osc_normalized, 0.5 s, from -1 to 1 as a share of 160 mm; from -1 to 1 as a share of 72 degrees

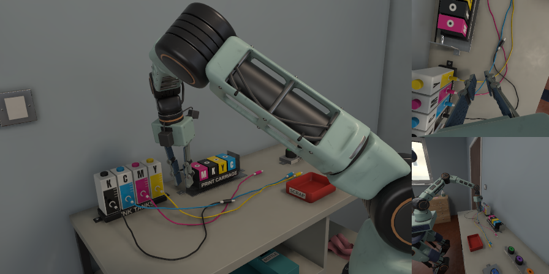R 603 22 108, 8 -14 -99, -88 -47 0, 25. Base. Camera -146 447 496, 79 -54 -30, -58 -81 -6

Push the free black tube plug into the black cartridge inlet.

[-0.153, -0.393, -0.066, -0.004, -0.004, -0.395, 0.63, 0.000, 0.000, 0.000]
